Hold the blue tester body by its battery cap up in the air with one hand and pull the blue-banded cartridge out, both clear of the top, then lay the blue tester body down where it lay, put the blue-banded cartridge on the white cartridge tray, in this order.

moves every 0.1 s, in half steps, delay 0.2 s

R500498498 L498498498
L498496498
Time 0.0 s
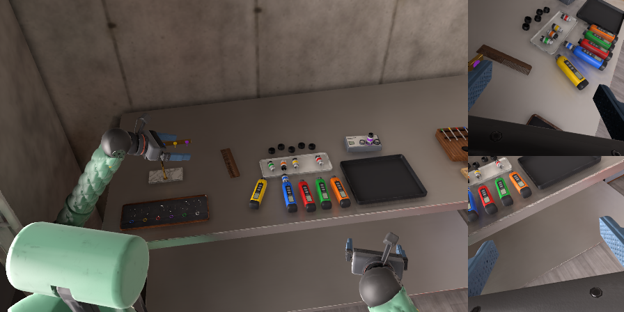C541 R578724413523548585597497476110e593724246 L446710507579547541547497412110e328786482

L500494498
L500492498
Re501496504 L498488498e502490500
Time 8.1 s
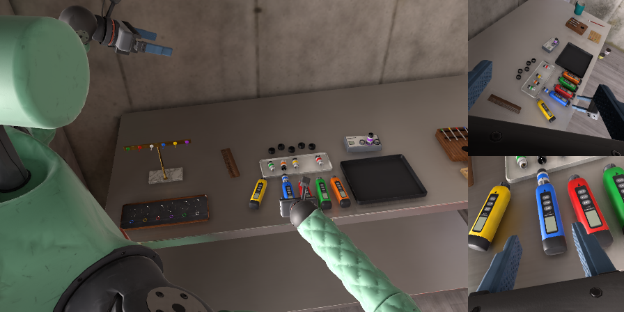C541 R534752482495556582600500506055e578696320 L446620507579547541547497412110e328695483

hold
R501494496 L499496496
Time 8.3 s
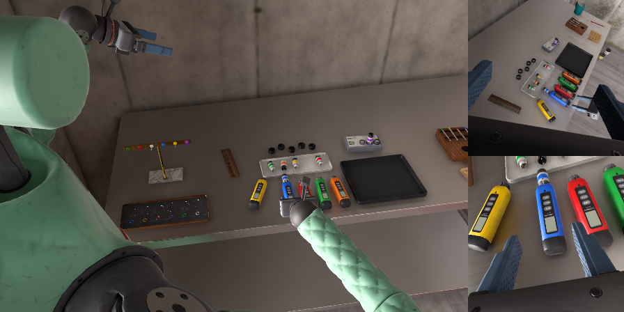C541 R534752482495556582600500506055e578696320 L446620507579547541547497412110e328695483

hold
hold
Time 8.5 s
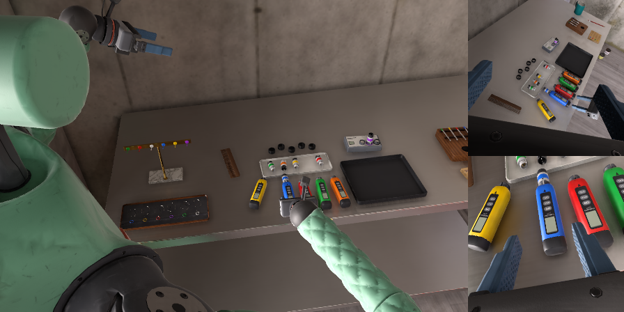C541 R534751482495556582600500506055e578696320 L446621507579547540547497412110e328695483

hold
hold
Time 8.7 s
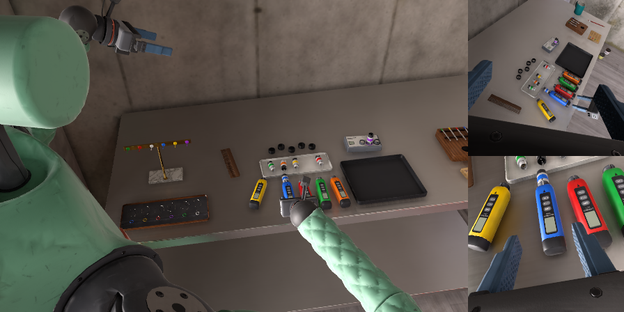C541 R534751482495556582600500506055e579695320 L446620507579547540547497412110e328695483

R500508502
R500524510
R502546516502498500500
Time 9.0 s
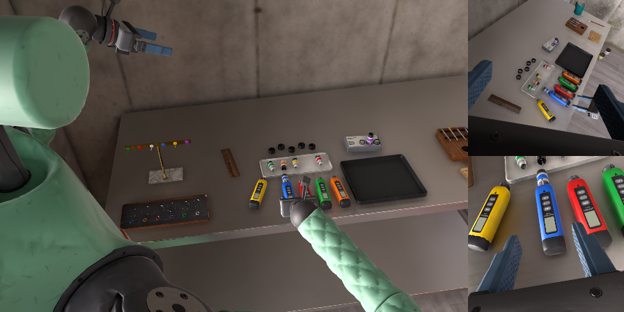C541 R535751482495556582600500506055e578696320 L446620507579547540547497412110e328695483

R502560520
R500562516e472526529
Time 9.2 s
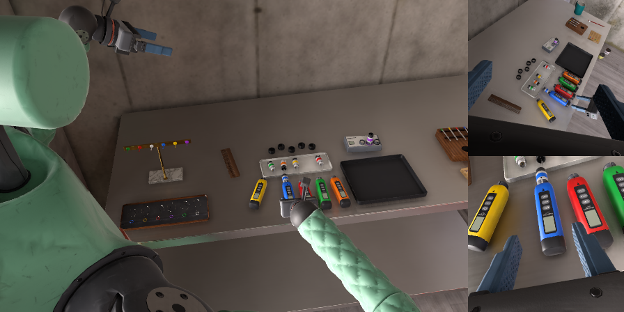C541 R535754483495556582600500506055e578696321 L446620507579547540547497412110e328695483

R498550511e475524524
R499534504e482516518
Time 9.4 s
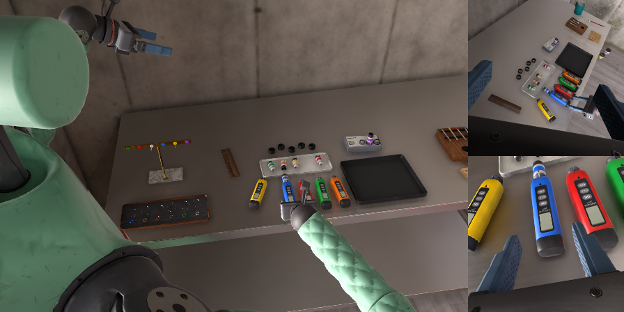C541 R535762486494556583600500507055e574700324 L446621507579547540547497412110e328695483

R500516500e491506516
Re497500513
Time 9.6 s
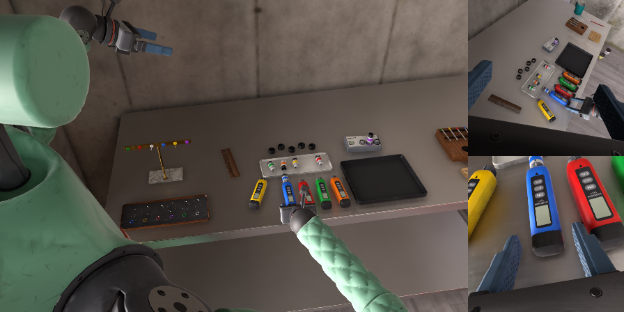C541 R535766487494556583600500507055e573701325 L446621507579547540547497412110e328695482

hold
R500496498500500502460
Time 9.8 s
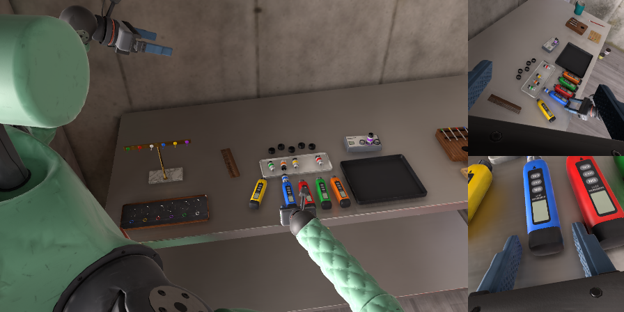C541 R535769488494556583600499507055e572703325 L446620507579547540547497412110e328695483

R500498498500500500460
R500498498500500500460
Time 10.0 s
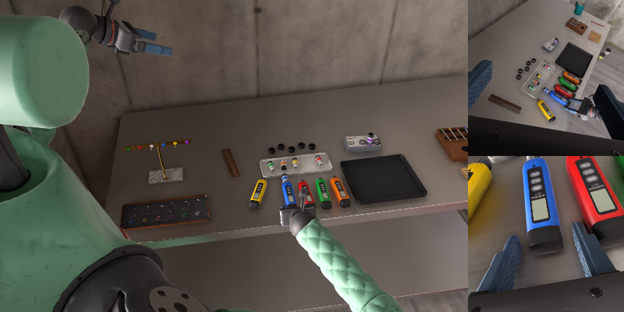C541 R535769488494556583600500507055e572703325 L446620507579547540547497412110e328695483

R499498496500500500460
R499496496500500500490
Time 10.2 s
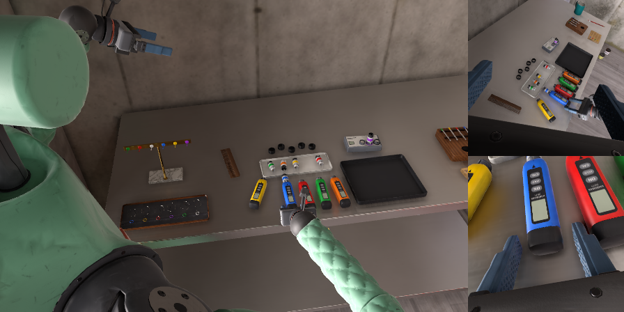C541 R535769488494556583600500507037e572703325 L446620507579547540547497412110e328695483

R499496496500500500490
R500496498500500500490
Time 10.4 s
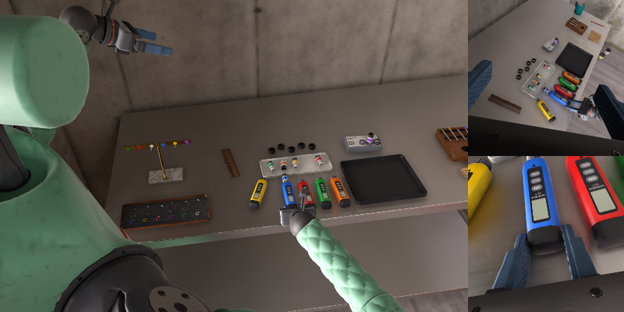C541 R535769488494556583600500507035e572702325 L446621507579547540547497412110e328695483

R500496498
hold
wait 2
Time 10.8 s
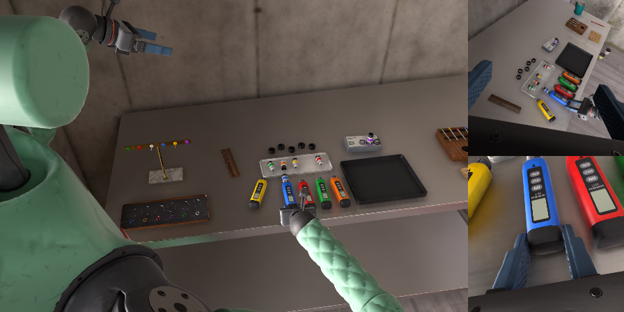C541 R535769488494556583600500507035e572702326 L446620507579547540547497412110e328695483

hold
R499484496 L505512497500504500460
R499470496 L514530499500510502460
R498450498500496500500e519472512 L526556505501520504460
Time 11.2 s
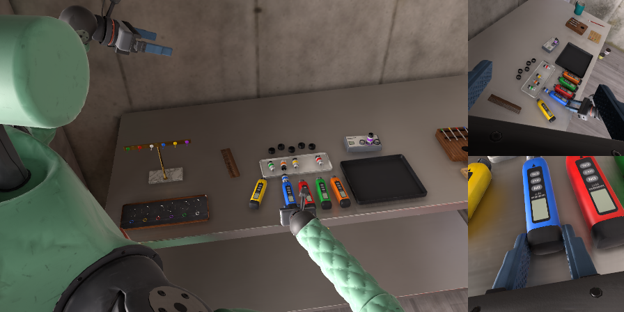C541 R535769488494556582600500507035e572702326 L446621507579547540547497412110e328695483

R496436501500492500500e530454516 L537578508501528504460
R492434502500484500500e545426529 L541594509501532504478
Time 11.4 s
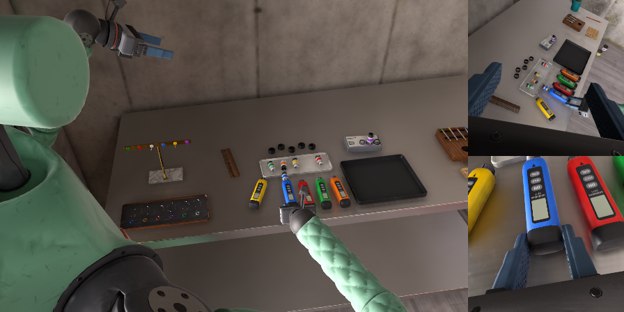C541 R535765488494556582600500507035e573701325 L448625507580547536543497410080e328698481

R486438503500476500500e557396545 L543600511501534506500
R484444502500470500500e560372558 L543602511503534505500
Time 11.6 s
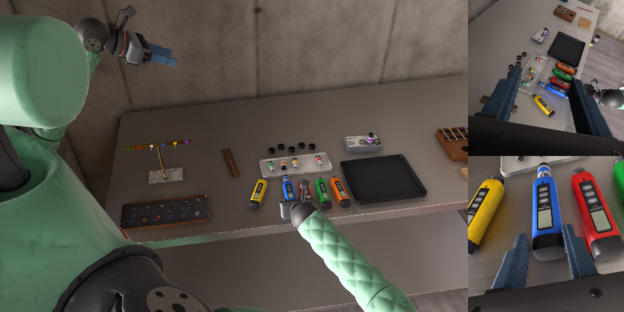C541 R534757488490556582599500513036e578694327 L453637509584549525530498405048e328705474

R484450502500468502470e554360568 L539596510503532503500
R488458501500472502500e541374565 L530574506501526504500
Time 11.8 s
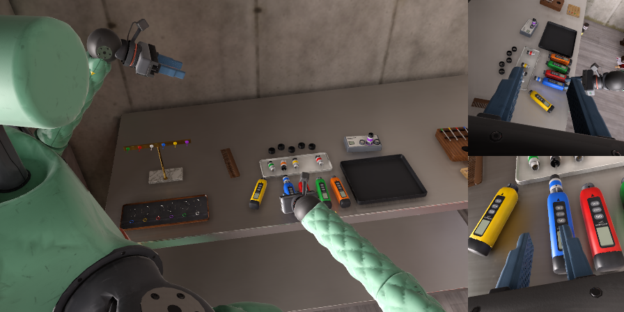C541 R532751489481556581597500523025e584682331 L458648511585550515518500402048e328709470

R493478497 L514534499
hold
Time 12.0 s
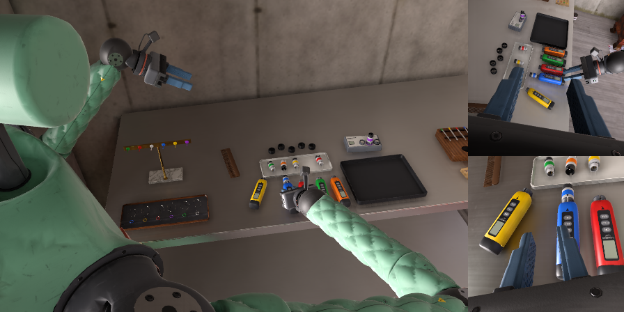C541 R531747490473556579594500533012e589670336 L462657512586551506507500400048e328711467

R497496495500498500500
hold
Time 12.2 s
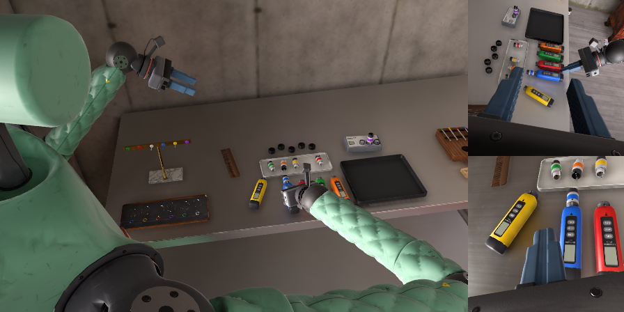C541 R531746489471556578594500534000e589668337 L462658512585552505506500400048e328711467

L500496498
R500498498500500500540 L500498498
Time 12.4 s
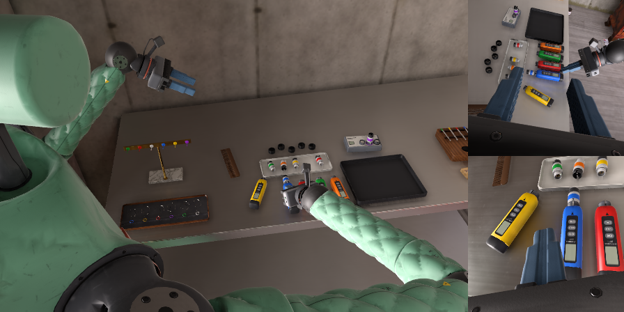C541 R531746489471556578594500535000e590667337 L462658512585552505506500400048e328711467

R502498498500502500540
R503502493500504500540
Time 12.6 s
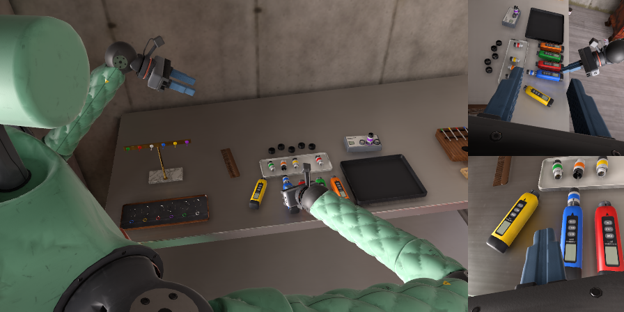C541 R531746489471556578594500535000e590667337 L462658512585552505506500400048e328711467

R506512488500508500540e491524496
R509520486500514500525e484546485
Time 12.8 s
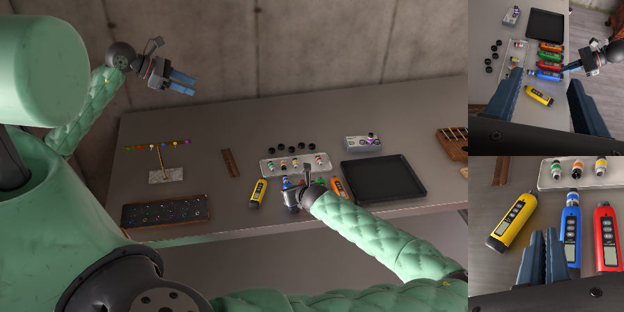C541 R531746489472556578594500534025e589669336 L462658512585552505506500400048e328711467

R513524485500518500500
R513526485500520500500
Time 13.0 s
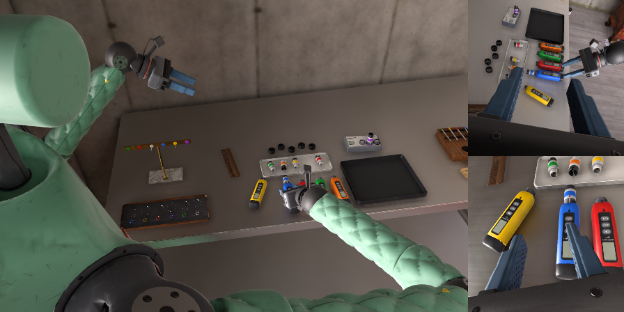C541 R532749488476556579596500529050e588673333 L462658512585552505506500400048e328711467

R515528484502520500500
R513530485502518500500
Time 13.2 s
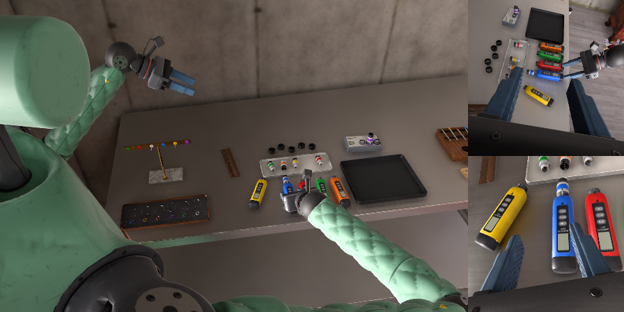C541 R534752487481556580597500523050e585681329 L462658512585552506506500400048e328711467

R512538489500516500500
R509546496500512500500
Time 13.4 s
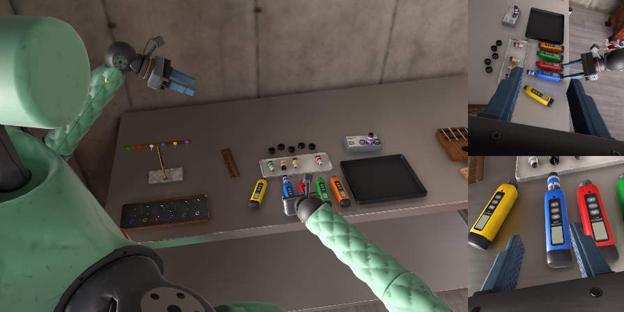C541 R535755485486556582599500516050e582689325 L462658512585552506506500400048e328711467

R505550503500508500500
R501550506
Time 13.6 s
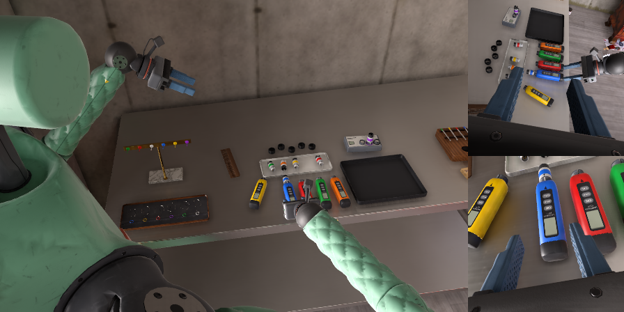C541 R536760485490556582599500512050e579694324 L462658512585552505506500400048e328711467

R501534506
R500520500
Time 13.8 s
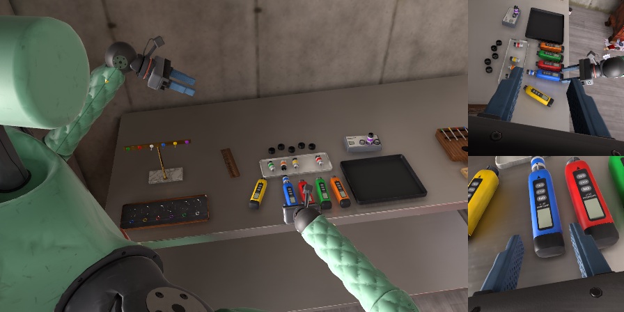C541 R536766486491556582599500510050e576697325 L462658512585552505506500400048e328711467

R498506498
hold
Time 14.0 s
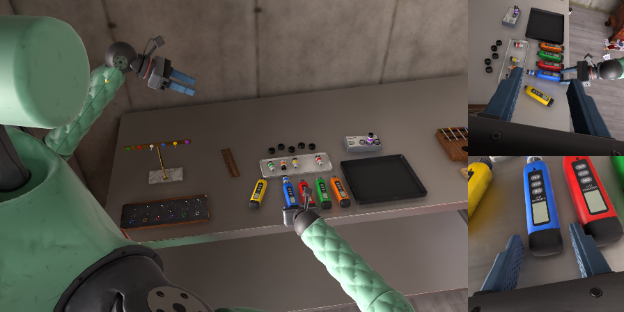C541 R537768487491556582599500510050e575699325 L462658512585552505506500400048e328711467

hold
R500498498500500500460
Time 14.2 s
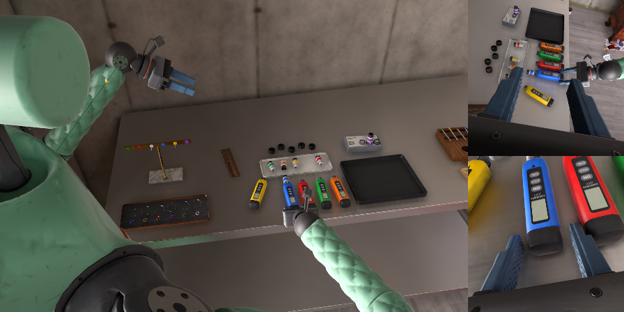C541 R536769487491556582599500510050e575699325 L462658512585552505506500400048e328711467

R500498498500500500460
R500496498502500500460
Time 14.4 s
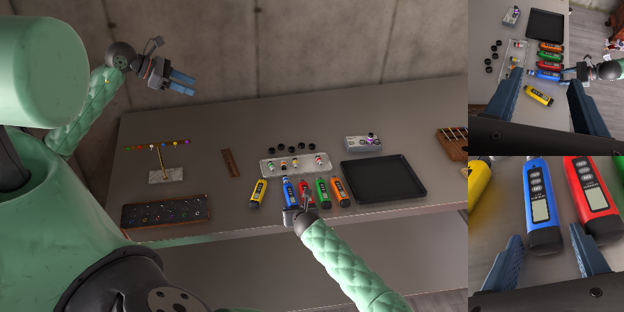C541 R536769487491556582599500510050e575699325 L462658512585552506506500400048e328711467

R499496496502500500465
hold
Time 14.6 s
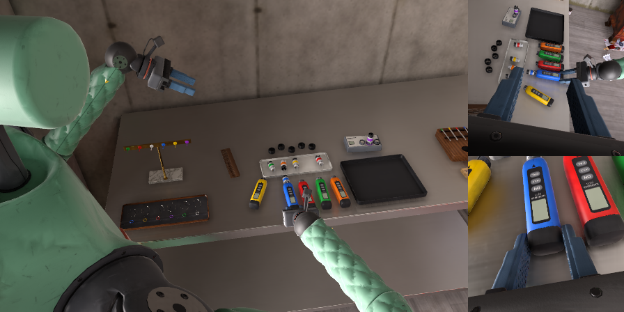C541 R536769487492556582599500510035e574699325 L462658512585552505506500400048e328711467

hold
R500496498500500500500
